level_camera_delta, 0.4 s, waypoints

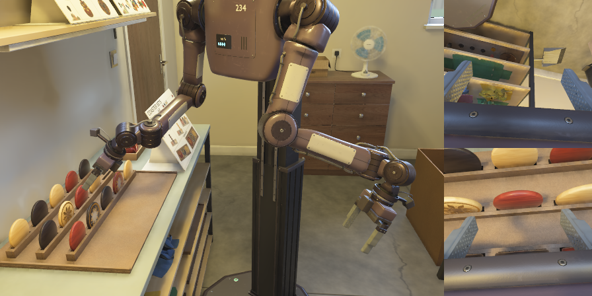R -447 567 1169, -64 76 7, 10 -1 99, 102. L 362 628 901, -45 89 -5, 11 1 -99, 110. Base. Camera 696, -1 37 93, 100 2 0

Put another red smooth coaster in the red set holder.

R499500506500500500500 L499498505499500500500 B498498500
